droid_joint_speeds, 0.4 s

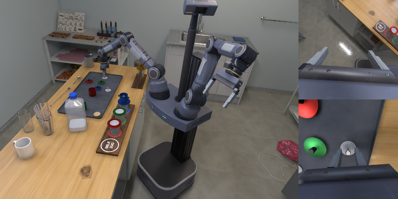R joints 62 38 -13 68 1 56 -33, 244 -709 38, 0 0 -100, -62 -79 0, 34. L joints 58 -22 3 81 19 88 -61, 273 457 470, 56 -4 -83, -8 -100 0, 110. Torso joints 577. Base. Camera 1010 888 992, -52 -63 -57, -80 60 6

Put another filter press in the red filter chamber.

[-0.01, -0.01, 0.00, 0.02, 0.00, -0.02, 0.00, 0.89, 0.00, 0.00, 0.00, 0.00, 0.00, 0.00, 0.00, 0.00, 0.000, 0.000, 0.000, 0.000]
